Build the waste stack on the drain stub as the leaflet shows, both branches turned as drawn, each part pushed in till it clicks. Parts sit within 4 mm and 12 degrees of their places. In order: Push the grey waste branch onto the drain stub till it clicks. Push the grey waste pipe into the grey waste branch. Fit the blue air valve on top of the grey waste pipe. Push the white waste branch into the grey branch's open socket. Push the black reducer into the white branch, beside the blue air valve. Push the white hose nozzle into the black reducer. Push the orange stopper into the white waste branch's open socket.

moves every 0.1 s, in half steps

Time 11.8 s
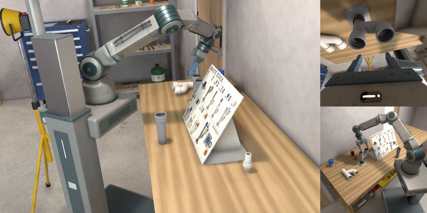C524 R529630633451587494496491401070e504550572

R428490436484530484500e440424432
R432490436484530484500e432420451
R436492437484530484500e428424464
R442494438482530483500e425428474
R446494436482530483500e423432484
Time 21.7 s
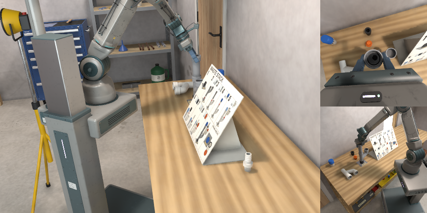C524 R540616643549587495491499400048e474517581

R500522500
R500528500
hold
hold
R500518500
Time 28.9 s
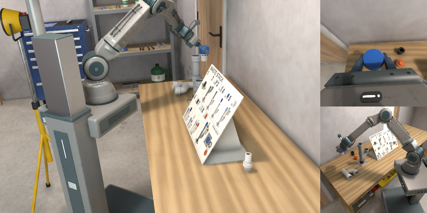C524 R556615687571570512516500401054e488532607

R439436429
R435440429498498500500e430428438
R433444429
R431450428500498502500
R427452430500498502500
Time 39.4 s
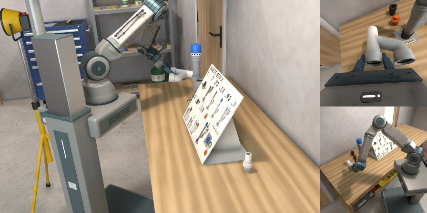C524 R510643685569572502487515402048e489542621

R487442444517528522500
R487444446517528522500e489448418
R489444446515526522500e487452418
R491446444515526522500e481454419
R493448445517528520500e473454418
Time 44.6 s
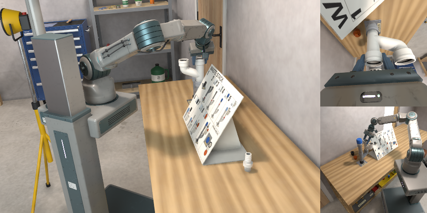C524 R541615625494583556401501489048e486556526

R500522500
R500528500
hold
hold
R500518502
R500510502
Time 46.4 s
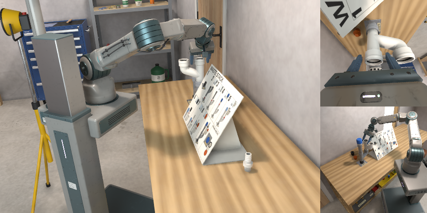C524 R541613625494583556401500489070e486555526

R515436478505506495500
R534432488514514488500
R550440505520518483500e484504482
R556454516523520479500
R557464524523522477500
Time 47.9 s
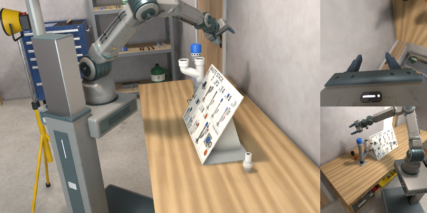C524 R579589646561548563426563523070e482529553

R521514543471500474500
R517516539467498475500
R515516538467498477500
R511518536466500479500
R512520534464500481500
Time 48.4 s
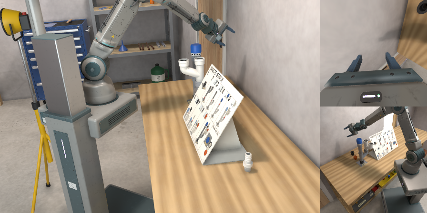C524 R583593657570550551442581502070e475518590

R510522534464498483500
R508528531464498485500
R506528527463498487500
R505528527461500487500e471524609
R505530523461502489500e470532607
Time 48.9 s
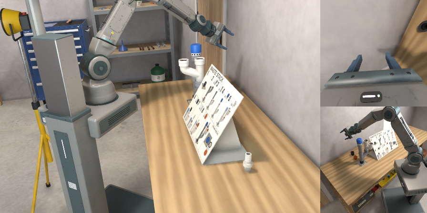C524 R585599665577554535454584472070e470522617

R503530521461502493500e473534593
R502530514462502495500
R501530508462502497500
R499534504462504501500
R498534500461506503500
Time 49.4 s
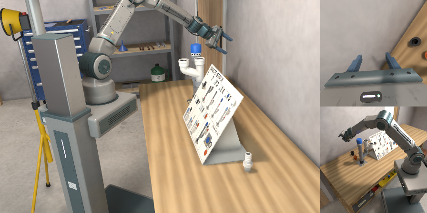C524 R585607669579559514456571445070e466530634

R495534495463508505500
R491534491463508507500
R492532483464510511500e514528518
R491532479466512514500e516530516
R489532476466512514500
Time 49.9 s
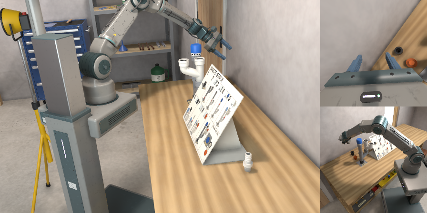C524 R583615666574566486446546429070e469537640

R487534474466512514500
R488536472466514514500
R488542472466514514500
R487556474466512512500
R489572474466510510500
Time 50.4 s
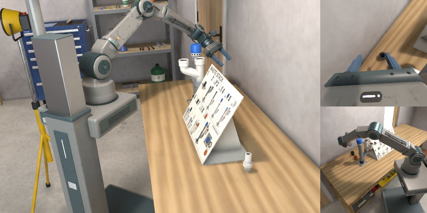C524 R580626659563565457434516427070e475549645

R491584479469508506500
R496592487477504503500
R497586494486500500500
R501566496492498499500
R500540498496498497500
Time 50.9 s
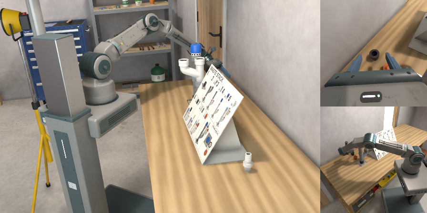C524 R579647656560557444431501427070e479567652

R500518500
R500508500
hold
R500500500
hold
hold
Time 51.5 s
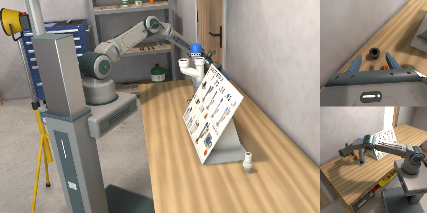C524 R579650656561556444432501427070e479569653

R514518486
R528538473
R535550464
R535548466500500500500
R528540471
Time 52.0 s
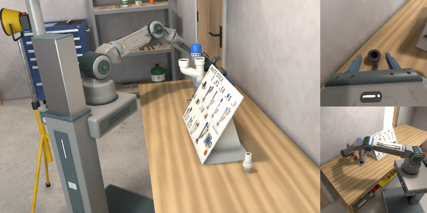C524 R586659650561556444432501427070e485577650

R521532481
R511518489
R505506495
R502500498
hold
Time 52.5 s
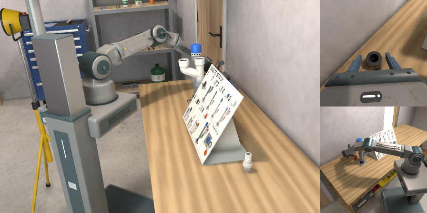C524 R589664647561556444432501427070e487581649

hold
hold
R500500500500500500460
R500500500500500500460
R500500500500500500460
R500500500500500500490
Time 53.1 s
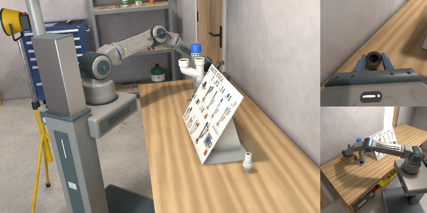C524 R589664647561556444432501427045e487581649

R496484503500500500490e493490507
R489456509500500500490e483466510
R483428520502498498500
R480410528504494499500
R485402534508490497500
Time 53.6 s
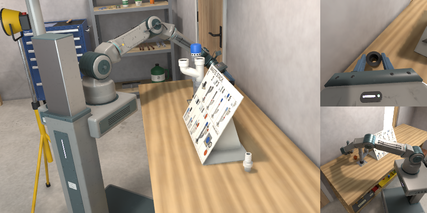C524 R585648651563557447434503425045e482570650

R491400539515484496500
R496402542519478494500
R498406544521474493500
R500410546523472493500
R500410544523470493500
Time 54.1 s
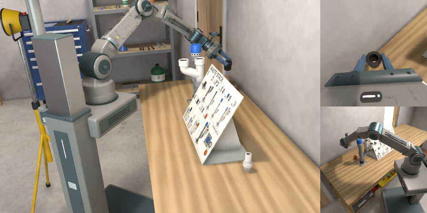C524 R585623663575561473452521415045e473546645

R497410538521470491500e460430470
R494410531519470490500e458434470
R491412525519468490500e460438464
R490416515517468490500e461440462
R483422504513468490500e456448468
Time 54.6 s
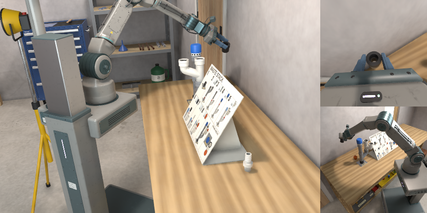C524 R582600669583556506481539410045e462529636

R479426493510466489500e448456481
R473436476504464488500e439470500
R467446459500466488500e436480512
R461454444496466485500e442484510
R457468428492468485500e456482498
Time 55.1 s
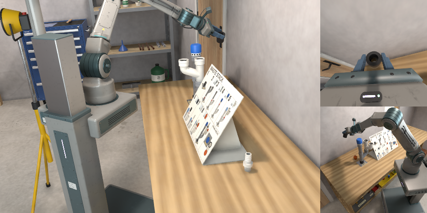C524 R573585659582547533514539409045e447521635

R457480414488470484500e472480486
R458494408486474484500
R458504406484478486500
R458508406482478485500
R456508405481480487500
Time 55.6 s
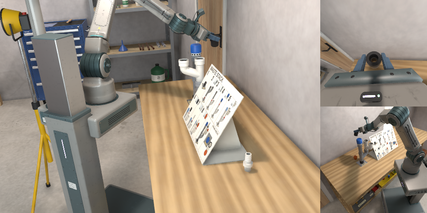C524 R561585635579542545539522411045e443515629

R454510405481480487500e506484467
R452508407481480489500e507486465
R450504409481480491500e506482458
R443498412481482493500e493474449
R434490419480486497500e469468443
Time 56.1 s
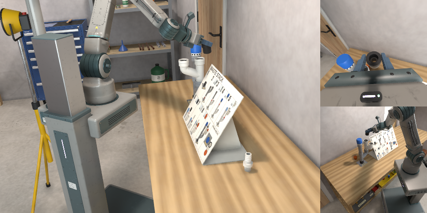C524 R547586610575543550555503416045e443510619

R429490442481492506500e447478473
R431492475484500516500e437504536
R439498500485504520500e440520569
R460518509490502515500e471512538
R481538504495496507500e506498497
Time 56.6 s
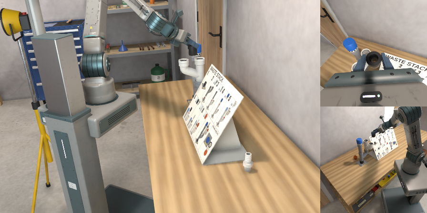C524 R532587605568557545556499417045e430510623

R496534497
R500518500500498502500
hold
hold
hold
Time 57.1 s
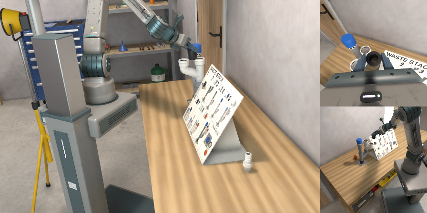C524 R532591605567558546557499418045e433509621

R500502500
hold
R500500500
hold
hold
R510500519
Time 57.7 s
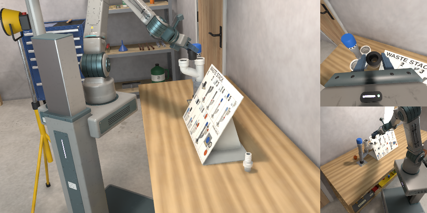C524 R532591605567558546557499418045e433509621

R521502539
R527502552
R529502554498500500500
R529502556
R527502554
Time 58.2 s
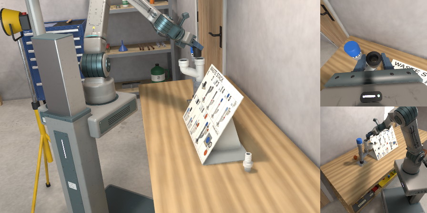C524 R540591620567559546557499418045e433512627

R521510541e508518529
R513516526
R506522513
R502520502
R500522498
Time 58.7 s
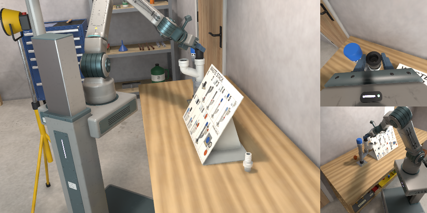C524 R542595625567558546557499418045e436516632

R500524500
R500524500
R500524500
R500522500
R500518500
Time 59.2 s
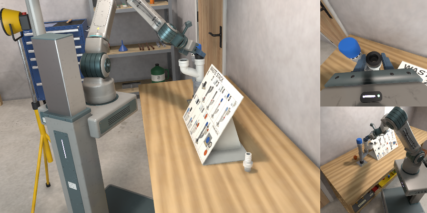C524 R542602625567558546557499418045e441518635

R500510500
R500506500
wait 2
R500512500
R500518500
R500524500
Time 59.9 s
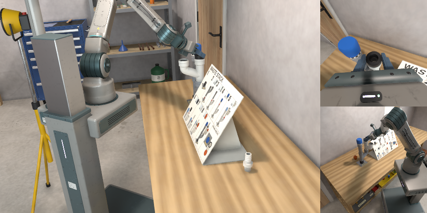C524 R542603624568557546557499418045e442519635

R502528500498500502500
R502530500
R500528500
R500520502
R500510500
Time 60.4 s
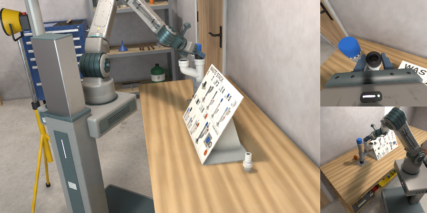C524 R542603624569555547557499418045e442519635

R500502500
R500496500
hold
hold
R500494498500500500517
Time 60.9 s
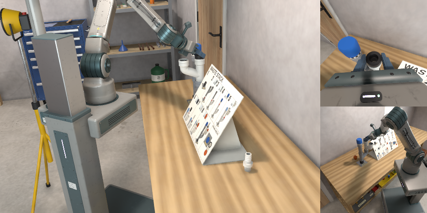C524 R542603625567558546557498418045e441518634

hold
hold
R500502502
R498498500
R483478488498500502500e476486487
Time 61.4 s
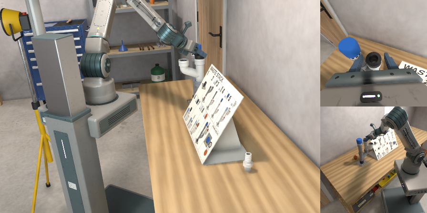C524 R542602624567558546557498418062e440518634

R468462468496500501500e455472472
R470470436486500498500e469478474
R486490409476502497500e496492485
R504512396470502498500e527504497
R511526390468502498500
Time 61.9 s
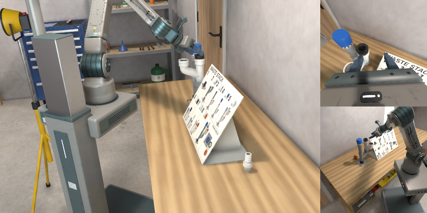C524 R537596609568562538556487418062e437514629

R513532389468502498500
R513532391470502498500
R511530390474502501500
R511530390478504501500e577520484
R508530392482504502500e580524478
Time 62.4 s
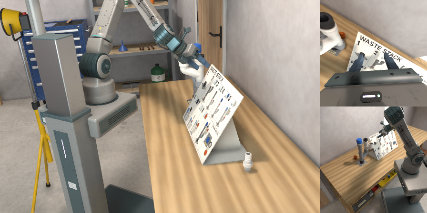C524 R541605577570570517555464424062e455518626

R508530394484504502500e581524468
R504528392486502502500e578524456
R504528392490502503500e579526450
R502528393494504503500e576528442
R502528395495504505500e573530435
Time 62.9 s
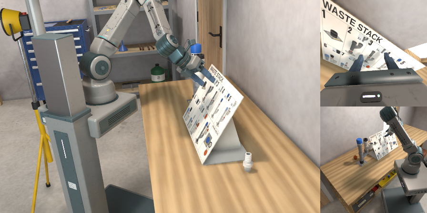C524 R542613548568573508554457427062e476525614

R500528395499504506500e570532427
R498528395503504506500e565534418
R498528395505504507500e558536411
R496528395507504507500e553540408
R498528397511504508500e547544403
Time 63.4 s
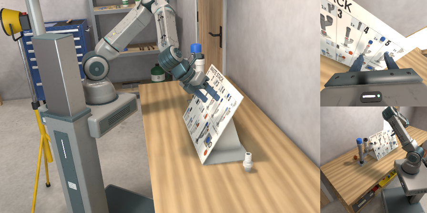C524 R542621520563577508554463424062e493534592

R498528397511504508500e539546400
R502530397513504508500e534550400
R503532400513504508500e528554397
R509536402515504506500e520560394
R517540405518504504500
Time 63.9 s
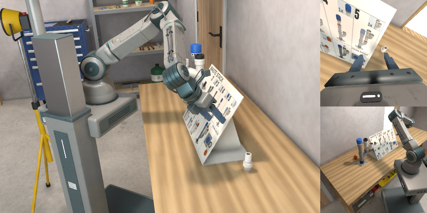C524 R543629493558580516554477419062e501548564

R530546413520506503500
R544550425522506501500
R561556452525504497500
R568560477525502495500
R553554493519502494500e498570453
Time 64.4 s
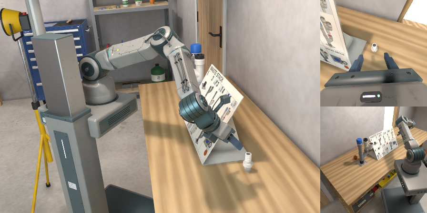C524 R555644477557576531552496414062e501568538

R533544498511502495500
R516526500
R508510501
R502502500500500500500
R500500502
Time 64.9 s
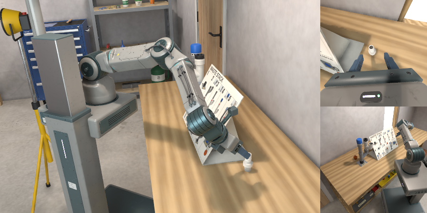C524 R559651477559573535551500414062e500576535

hold
hold
hold
R514518514
R527536528
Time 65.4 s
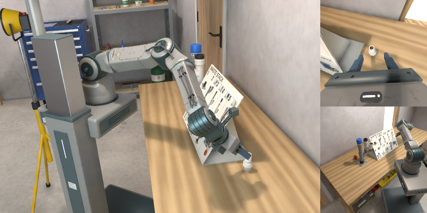C524 R561653479559573535551500414062e501576535

R538550535
R540548532
R533540525
R524530517
R515516510
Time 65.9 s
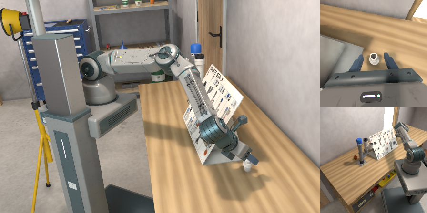C524 R569663485558573535551500414062e504583538

R506508503
R502502500
hold
hold
R500498500500500500460
R500500500500500500460
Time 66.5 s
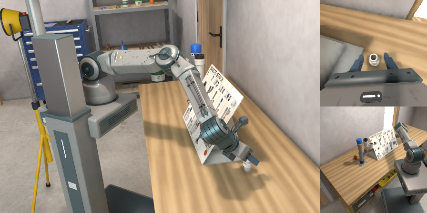C524 R570664486559573535551500414044e504583538

R500500500500500500460
R500500500500500500471
hold
hold
R494484497e501492506
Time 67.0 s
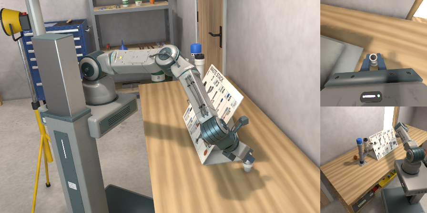C524 R570664486559573535551500414019e504583538

R485454492e499472508
R472428486e493452505
R456414480e490446501
R441418476502498502500e484446498
R423432476501496504500
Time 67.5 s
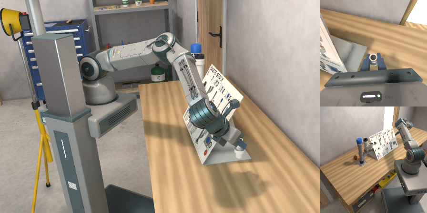C524 R559645481558574535551501414019e502572539

R416442493501496504500
R420442526
R436442560500498502500
R451446580e500428575
R464450592502498502500e499434583
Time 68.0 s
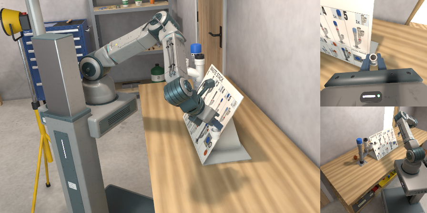C524 R541630492557574535552501415019e499554549

R473454599502498500500e493434586
R478456602e484434587
R484458603e478436588
R488458603502500498500e470438589
R488458605e462440588
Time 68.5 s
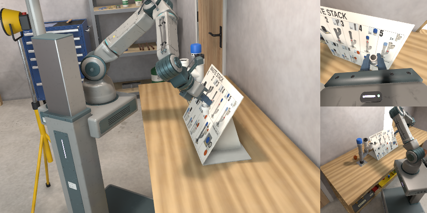C524 R536618518558573536552501415019e495536572

R488460603e456444587
R492460604e448446586
R494462604500498498500e441448583
R494462604e433450580
R494462604e425454575
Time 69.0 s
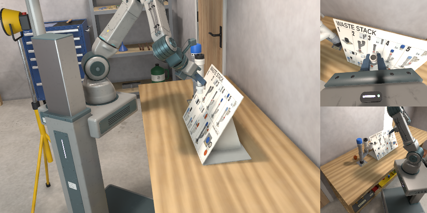C524 R534608546559572536552500415019e480522595

R496462604500498500500e420458572
R498462603e415464565
R498462603500498500500e415470563
R500464605500496500500e417480562
R502464605e421490564
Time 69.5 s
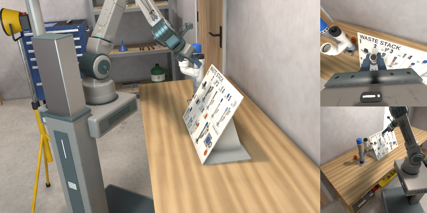C524 R534597573559572537554500416019e458513613

R502464605500496500500e426500569
R504464605e434508572
R504466605500496500500e438516570
R506466604500496500500e443520565
R506470594500496500500e450522556
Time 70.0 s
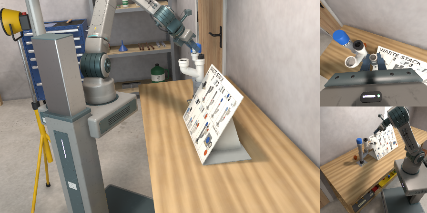C524 R535588601558572538556499417019e440516631

R504476575500496500500
R503484551
R503492527
R503498510
hold
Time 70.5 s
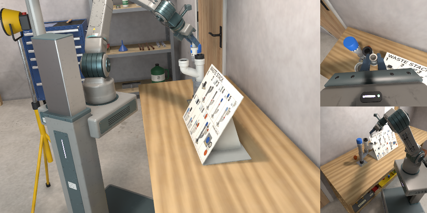C524 R535585611557572539557499418019e434519637

R500500500
hold
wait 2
R511502522
R522502545498500500500
R528504560
